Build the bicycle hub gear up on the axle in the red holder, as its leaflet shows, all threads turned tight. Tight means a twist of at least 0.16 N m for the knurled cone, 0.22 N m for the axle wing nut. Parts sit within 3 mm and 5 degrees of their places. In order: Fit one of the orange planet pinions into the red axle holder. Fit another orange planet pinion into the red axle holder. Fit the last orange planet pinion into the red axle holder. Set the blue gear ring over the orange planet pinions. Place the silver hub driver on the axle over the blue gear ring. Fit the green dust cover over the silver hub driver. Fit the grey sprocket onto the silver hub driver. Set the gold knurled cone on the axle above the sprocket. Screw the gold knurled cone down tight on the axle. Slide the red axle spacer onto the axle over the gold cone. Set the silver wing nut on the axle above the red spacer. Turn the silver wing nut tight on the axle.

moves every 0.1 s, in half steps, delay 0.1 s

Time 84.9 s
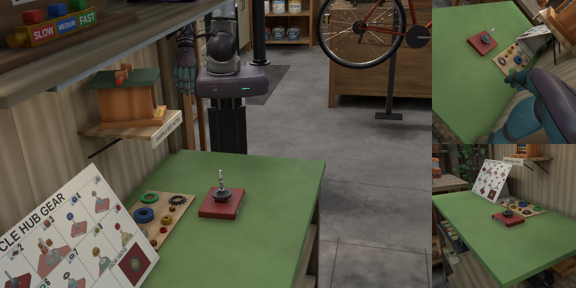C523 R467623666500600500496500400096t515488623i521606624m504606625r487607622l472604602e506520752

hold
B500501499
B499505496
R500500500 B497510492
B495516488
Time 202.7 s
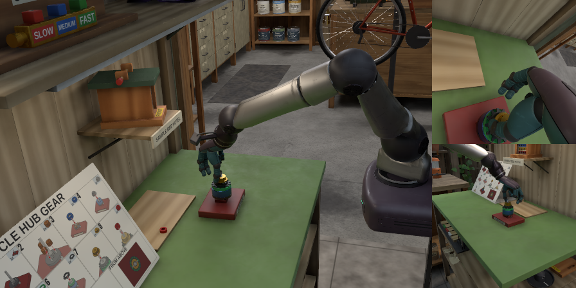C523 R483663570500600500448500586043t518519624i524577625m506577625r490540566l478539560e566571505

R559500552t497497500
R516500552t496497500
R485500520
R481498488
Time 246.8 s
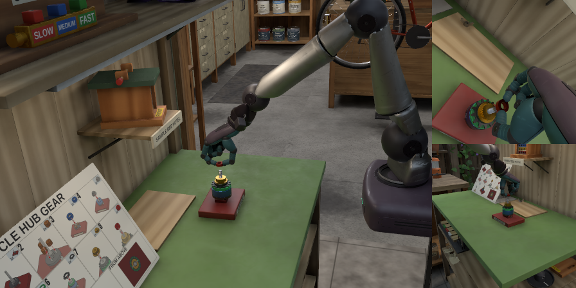C523 R489656571500600500402500522008t518529607i518560608m507545564r490542557l478542552e583550545

hold
hold
R503504499
R503508499
R503512499
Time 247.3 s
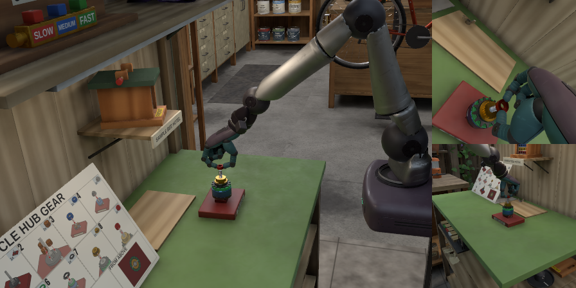C523 R489658571500600500402500521008t518529607i518560608m507545564r490542557l478542552e582551546

R502514501
R502520501
R502526501
R502528501
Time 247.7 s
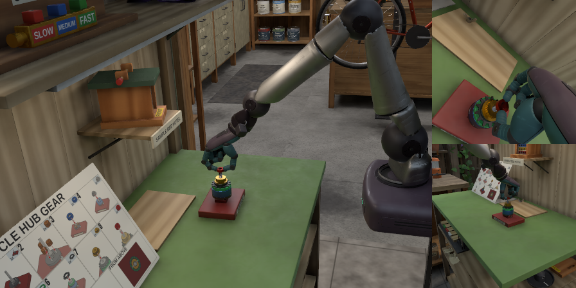C523 R489660570500600500402500521008t518529607i518560608m507545564r490542557l478542552e580551547

R504526501
R504516501
hold
hold
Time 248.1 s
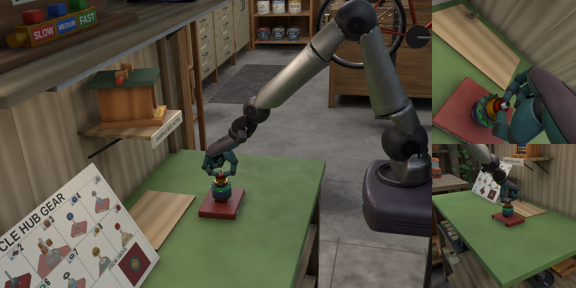C523 R489665570500600500402500521008t518529607i518560608m507545564r490542557l478542552e578553549

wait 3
R501500498
Rt499501499i501494497
hold
hold
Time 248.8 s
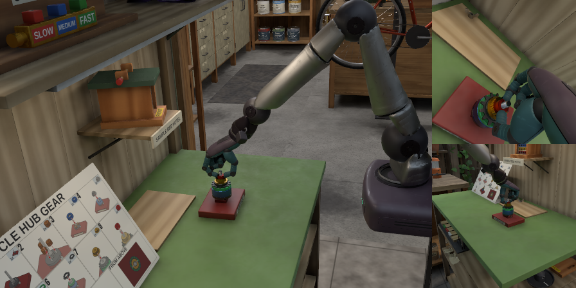C523 R489665570500600500402500521008t518529607i518560608m507545564r490542557l478542552e578553549

hold
Ri501497499
Rt501500500i500500501
Rt500498500i500502500
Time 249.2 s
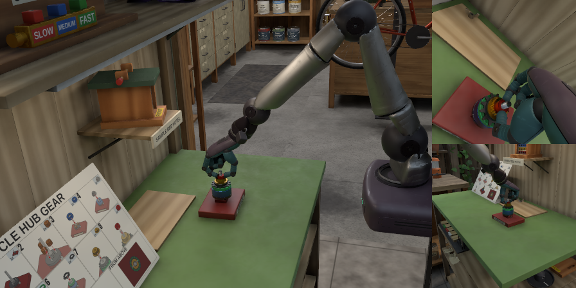C523 R489665570500600500402500521009t517529607i518559608m507545564r490542557l478542552e578553549

Rt499495500i499504500
Rt498490501i498514499m500499502r500500502l500500501
Rt499490501i498516499m500499505l500499504
Rt500496499m500499507r500498506
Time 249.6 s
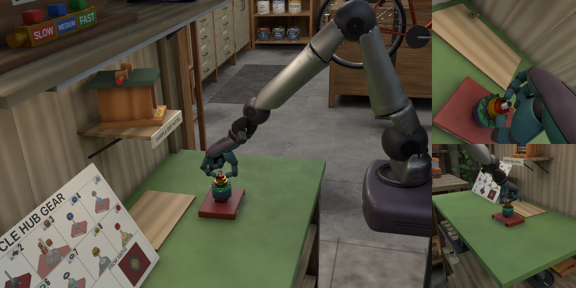C523 R489665570500600500402500521021t516521608i517569608m507544565r490542558l478541553e578553549

Rt500501499i499503500m500500506r500499505l501498505
Rt500503499i500498501m500500505r500500504
Ri500497500r500500502l501499503
R504490501r500500502
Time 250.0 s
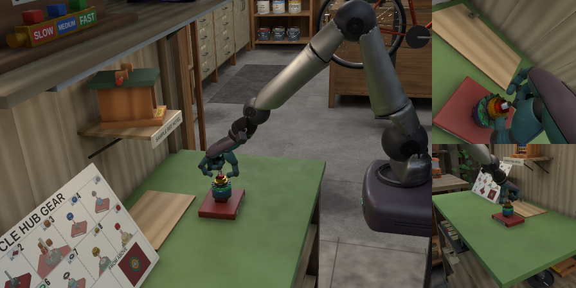C523 R489665570500600500402500521024t516520607i516575608m507543573r490541564l479539558e578553549

R504476501
R504460501r500500501
R502446501
R502450501
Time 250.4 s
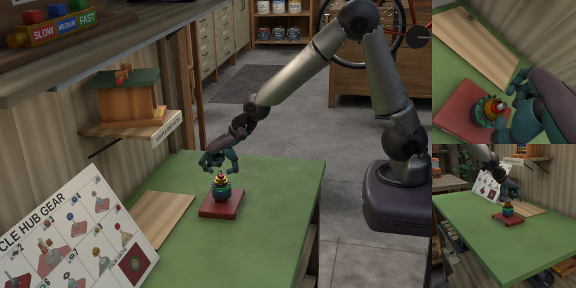C523 R489661570500600500402500521023t516521607i516574607m507543574r490541566l479539559e580552548

R502466501
hold
hold
hold
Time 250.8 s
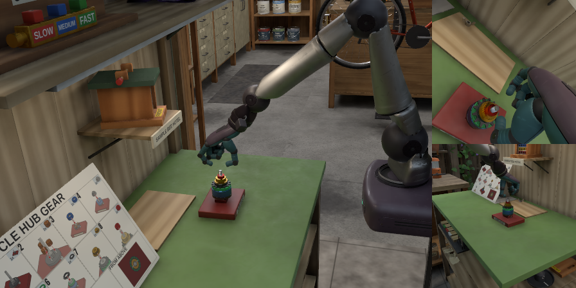C523 R489656570500600500402500521023t516521607i516574607m507543574r490541566l479539559e583550546

hold
Rt501499501i500501502
Rt501495508i499507510
Rt501484516i498519517
Rt499474515i499525513
Rt500475508i500519506
Rt499483501i501511500
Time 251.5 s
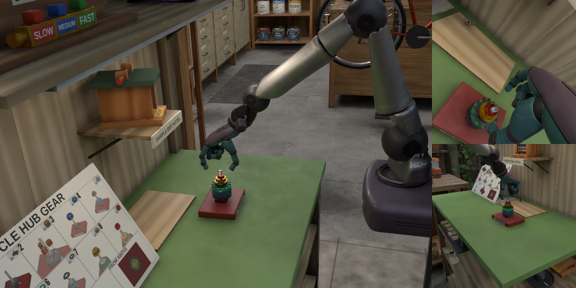C523 R489656570500600500402500521049t517505623i514594624m507543574r490541566l479539559e583550545

Rt498493499i500505499
Rt498497499
Ri500501500
R502492501502498501500t500511501i500489501
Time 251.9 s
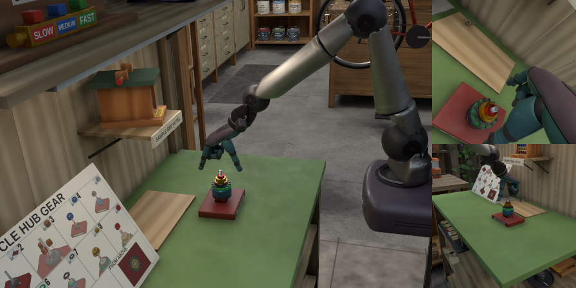C523 R489656570500600500402500521071t515488623i515604624m507543574r490541566l479539559e583550546

R500480500506492500500i500488501
R493470495513486499500t500514501i500486501
R484466487518480499500t500512500i500488500
R465476475524476499500t500512500i500488500
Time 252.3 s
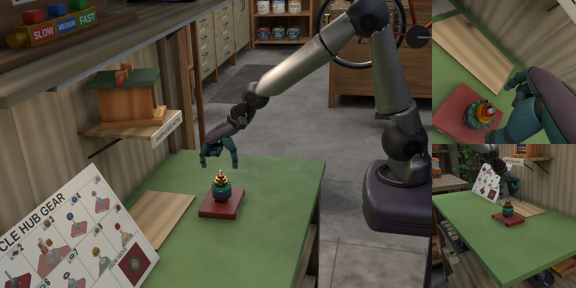C523 R488653570500600504401500516050t515502625i515590626m507543574r490541566l479539559e584550545

R441494463528472500500t500512500i500489500
R422518453530468501500t500511500i500494500
R408536446528468500500t500509500i500495500
R403550441527470502500t500499500i500497500
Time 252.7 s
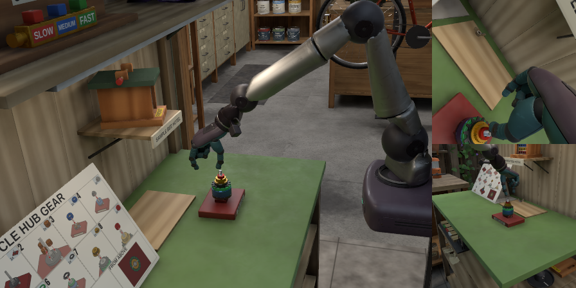C523 R480652566499598518400499502031t515515625i515578626m507543574r490541566l479539559e579552540

R401564441526470504500t500503499i501491499m500500498r500500498l500500498
R409572442525470508500t500500499i500498500m499500500r500500501l501500500
R418578447527468509500t500507499i500495499m500500499r500500499l500500499
R430572455528466511500t500501500i500503500m500500502r500500501l500500501
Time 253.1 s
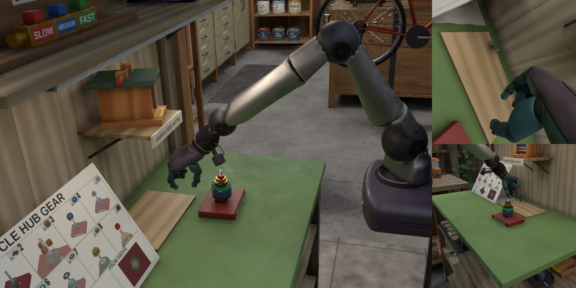C523 R461663555493594534402499482024t515519624i515572625m506543573r490540565l479539559e564561533

R442558462529464514500i500502500m500500501
R443542466528464516500
R433530469526464515500
R415524466524466514500
